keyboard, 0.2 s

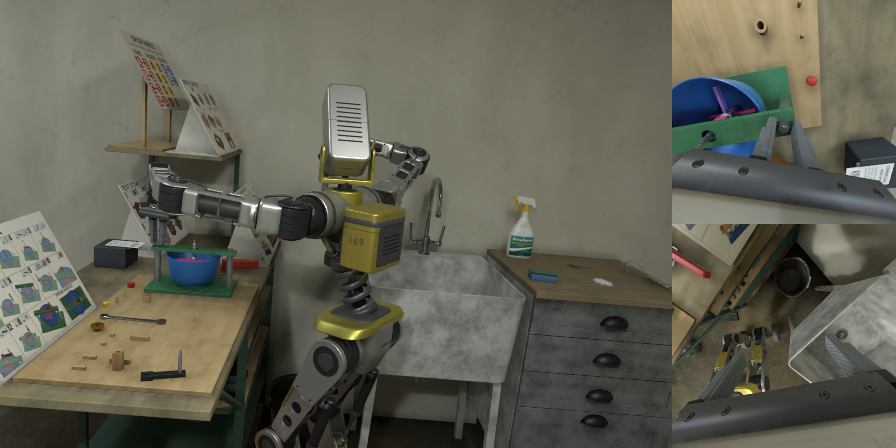R 18 282 1916, 0 100 0, 56 0 83, 110. L -515 421 1579, 0 100 0, -93 0 37, 22. Base. Camera 580, 2 20 98, 100 -9 0

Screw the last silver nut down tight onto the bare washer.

-
